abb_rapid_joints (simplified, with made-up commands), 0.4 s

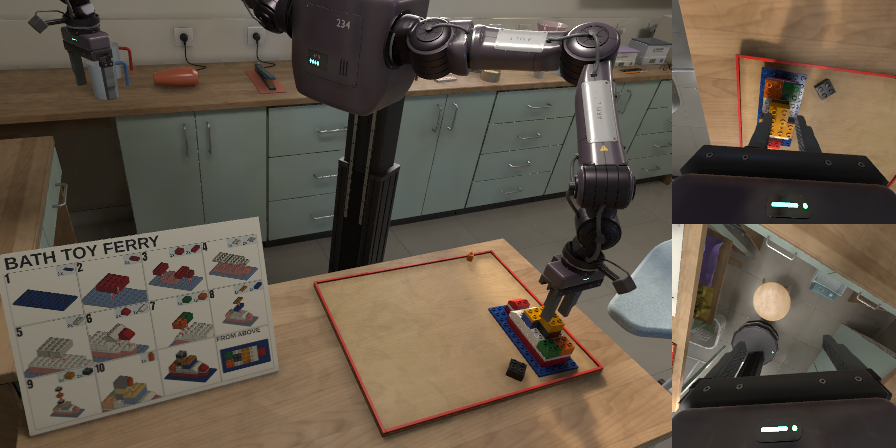R joints -34 140 25 90 -68 40 124, 512 -369 362, 0 0 -100, 0 -100 0, 110. L joints 53 108 -88 86 -56 13 -50, 216 663 126, 0 0 -100, 86 -52 0, 34. Torso joints 849. Base. Camera 1053 685 779, -68 -46 -57, -60 79 8
T_ROB_R: MoveAbsJ [-33.6,140.3,24.8,90.1,-68.4,39.9,123.9], v10, fine, tool0;
T_ROB_R: g_MoveTo 110.0;
T_ROB_L: MoveAbsJ [52.6,108.4,-88.2,85.7,-56.4,13.4,-49.6], v10, fine, tool0;
T_ROB_L: g_MoveTo 33.8;
Set_torso [849.1];
Set_base [0.0,0.0,0.0];

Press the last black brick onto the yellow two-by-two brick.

T_ROB_L: MoveAbsJ [54.6,95.7,-86.8,76.9,-59.1,10.2,-15.7], v300, fine, tool0;
T_ROB_L: g_MoveTo 30.8;
